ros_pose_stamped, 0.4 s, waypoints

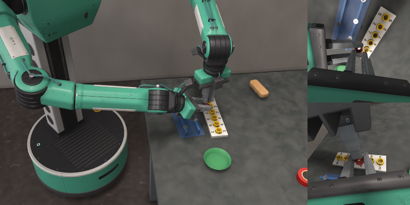R 756 120 99, 30 85 -43, 94 -34 -2, 23. L 759 125 130, -1 0 -100, 36 93 -1, 14. Camera 1218 -604 889, -51 52 -68, 70 71 2
right_pose: {position: {x: 0.7559, y: 0.1197, z: 0.0988}, orientation: {x: -0.698, y: -0.480, z: -0.430, w: 0.313}}
right_gripper: {position: 0.0231}
left_pose: {position: {x: 0.7587, y: 0.1248, z: 0.1296}, orientation: {x: -0.184, y: -0.983, z: 0.002, w: 0.003}}
left_gripper: {position: 0.0143}

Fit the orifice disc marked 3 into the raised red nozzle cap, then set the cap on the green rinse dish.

right_pose: {position: {x: 0.7557, y: 0.1188, z: 0.0990}, orientation: {x: -0.698, y: -0.480, z: -0.430, w: 0.313}}
right_gripper: {position: 0.0206}
left_pose: {position: {x: 0.7582, y: 0.1244, z: 0.1114}, orientation: {x: -0.177, y: -0.984, z: 0.003, w: 0.005}}
left_gripper: {position: 0.0117}
